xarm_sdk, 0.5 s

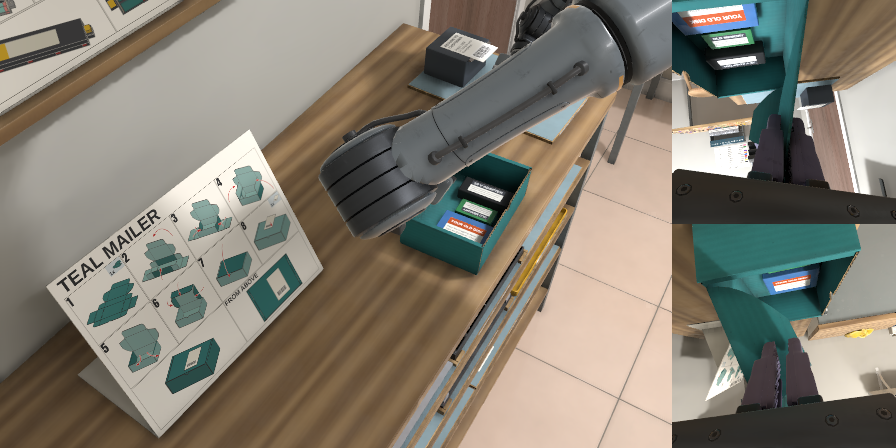R 322 -151 1016, -3 85 -53, -100 -4 0, 12. L 354 51 1027, 15 -84 -52, 95 -3 31, 9. Base. Camera -25 941 1872, 38 -58 -72, -84 -55 -1
right.set_servo_cartesian([322.5, -151.2, 1015.7, -179.5, 58.2, -87.5])
right.set_gripper_position(105)
left.set_servo_cartesian([354.0, 51.0, 1026.8, 149.1, 52.8, 62.9])
left.set_gripper_position(85)
base.move(0.0, 0.0, 0.0)

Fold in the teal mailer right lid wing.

right.set_servo_cartesian([300.1, -151.6, 984.7, -179.6, 58.0, -87.5])
right.set_gripper_position(106)
left.set_servo_cartesian([321.8, 48.0, 1006.9, 125.6, 40.2, 46.1])
left.set_gripper_position(0)
base.move(-0.1, 0.0, 0.0)
